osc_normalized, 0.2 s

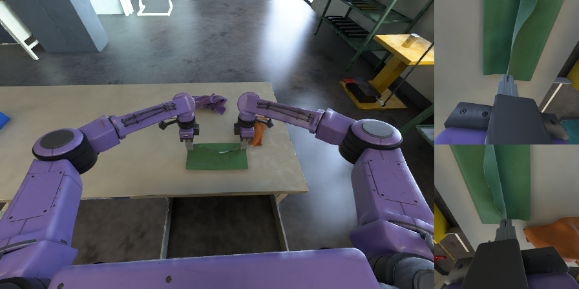R 535 -142 883, -16 -2 -99, 99 -3 -16, 2. L 541 93 884, -16 3 -99, -99 2 16, 2. Base. Head -3 54. Camera 123 -4 1475, 58 -3 -81, -5 -100 0

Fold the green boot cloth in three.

[0.067, -0.003, -0.086, 0.025, 0.128, 0.002, 1.00, 0.066, -0.003, -0.084, -0.020, 0.123, -0.003, 1.00, 0.000, 0.000, 0.000, 0.000, 0.000]
